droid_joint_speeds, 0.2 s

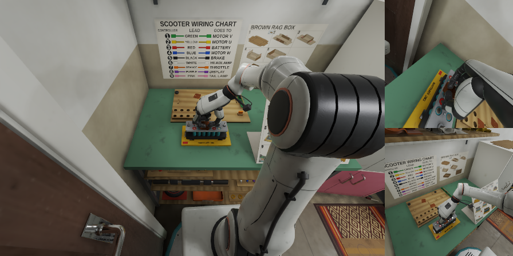R joints 10 9 110 15 85 -139, 509 57 84, 0 1 -100, 4 100 1, 0, tips 25 51 151, 26 81 154, 9 62 99, -14 58 88, -31 56 80. Torso joints 371. Base. Camera 19 152 635, 66 -3 -75, -5 -100 0

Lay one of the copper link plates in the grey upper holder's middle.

[0.00, 0.00, 0.00, 0.00, 0.00, 0.00, 1.00, 0.001, 0.033, 0.002, 0.000, -0.019, 0.001, 0.000, 0.000, 0.000, 0.000, 0.000, 0.000, 0.000, 0.000, 0.000, 0.000, 0.000, 0.000, 0.00]
